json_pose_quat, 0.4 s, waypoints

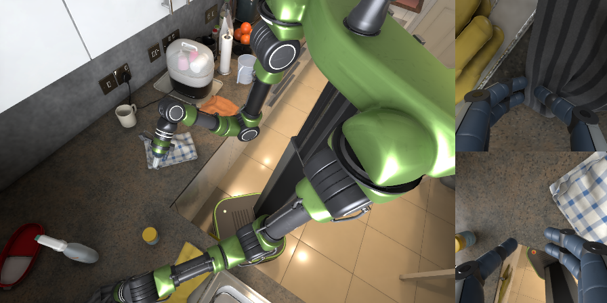R 481 -125 1103, 20 1 -98, -41 -91 -9, 35, tips 0 -26 145, 12 25 147, -12 25 147. L 618 296 927, 4 1 -100, 99 -16 4, 10, tips 0 12 145, 12 -13 146, -12 -16 146. Base. Camera 381 358 1903, -18 -51 -84, -97 21 9
{"right": {"position": [0.481, -0.125, 1.103], "rotation": [0.025, -0.971, 0.214, -0.100], "gripper": 0.035, "thumb": [0.000, -0.026, 0.145], "index": [0.012, 0.025, 0.147], "middle": [-0.012, 0.025, 0.147]}, "left": {"position": [0.618, 0.296, 0.927], "rotation": [0.009, 0.761, 0.649, 0.018], "gripper": 0.010, "thumb": [0.000, 0.012, 0.145], "index": [0.012, -0.013, 0.146], "middle": [-0.012, -0.016, 0.146]}, "base": [0.000, 0.000, 0.000]}

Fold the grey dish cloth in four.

{"right": {"position": [0.482, -0.125, 1.103], "middle": [-0.012, 0.026, 0.147]}, "left": {"position": [0.623, 0.295, 0.924], "rotation": [0.008, 0.761, 0.649, 0.017], "gripper": 0.000, "thumb": [0.000, 0.007, 0.145], "index": [0.012, -0.007, 0.146], "middle": [-0.012, -0.011, 0.147]}}
